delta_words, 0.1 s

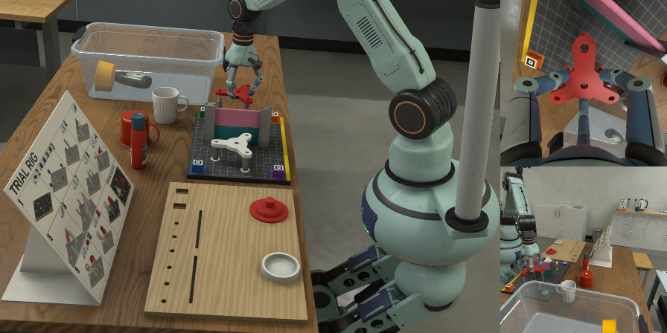R 26 724 1615, 0 100 -1, -100 0 -1, 54, tips 0 -34 146, 31 18 146, -31 18 146. Base. Camera 862, 4 52 85, 100 -8 0

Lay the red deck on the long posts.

R down 1 tipaway 0 close 15t500512496i483491495m517492494 B500500500
